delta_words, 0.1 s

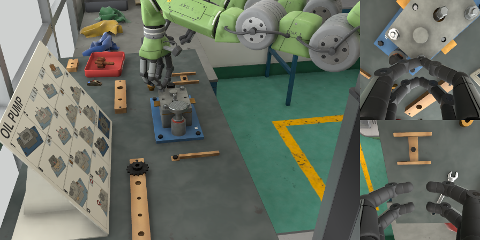R -18 496 1274, 0 100 0, -99 0 -13, 18, tips 18 -17 131, 18 17 130, -18 17 130, -18 -17 130. L -75 518 1010, 0 100 0, -63 0 -77, 0, tips 20 8 144, 18 -7 146, -18 -5 145, -18 4 146. Base. Camera 606, -1 54 84, 100 2 0

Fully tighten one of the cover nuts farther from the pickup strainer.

R left 1 open 1t500500500i500499500m500500500r500500500 L right 1 down 3 away 1 cw 10t499485492i500526483m500525484r500474483 B500500500
